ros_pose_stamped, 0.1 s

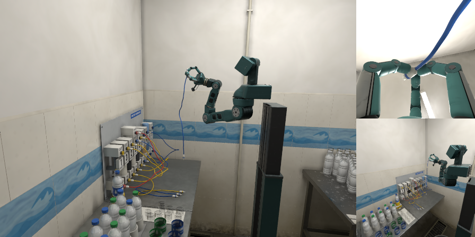R 457 -185 869, 79 35 49, -51 83 23, 11, tips 0 -19 136, 10 6 135, -10 6 136. Base. Camera 332 1459 849, 11 -97 -20, -99 -11 1
pose: {position: {x: 0.4569, y: -0.1852, z: 0.8686}, orientation: {x: -0.037, y: 0.502, z: 0.292, w: 0.813}}
gripper: {position: 0.0113}
thumb: {thumb_x: 0.0000, thumb_y: -0.0189, thumb_z: 0.1364}
index: {index_x: 0.0099, index_y: 0.0057, index_z: 0.1345}
middle: {middle_x: -0.0100, middle_y: 0.0058, middle_z: 0.1359}
base: {forward: 0.0000, left: 0.0000, turn_left: 0.000}

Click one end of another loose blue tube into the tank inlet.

pose: {position: {x: 0.4496, y: -0.1988, z: 0.8691}, orientation: {x: -0.027, y: 0.502, z: 0.276, w: 0.819}}
gripper: {position: 0.0000}
thumb: {thumb_x: 0.0000, thumb_y: 0.0006, thumb_z: 0.1238}
index: {index_x: -0.0088, index_y: -0.0051, index_z: 0.1173}
middle: {middle_x: 0.0088, middle_y: -0.0051, middle_z: 0.1166}
